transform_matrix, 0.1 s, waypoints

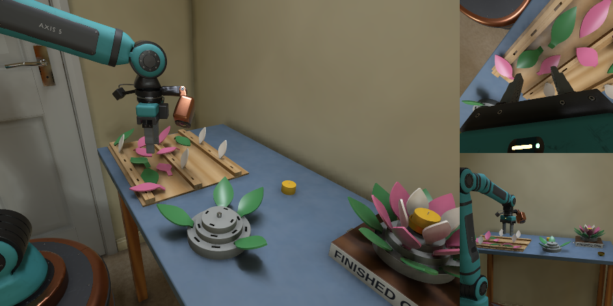R 464 -115 102, -4 -1 -100, 56 83 -3, 57. Camera 204 -792 406, 56 71 -42, 79 -61 2
matrix: -0.827 0.561 -0.038 0.464 0.562 0.827 -0.008 -0.115 0.027 -0.028 -0.999 0.102; gripper: 0.057

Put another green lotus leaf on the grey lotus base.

matrix: -0.900 0.435 -0.036 0.463 0.435 0.900 0.005 -0.061 0.034 -0.011 -0.999 0.104
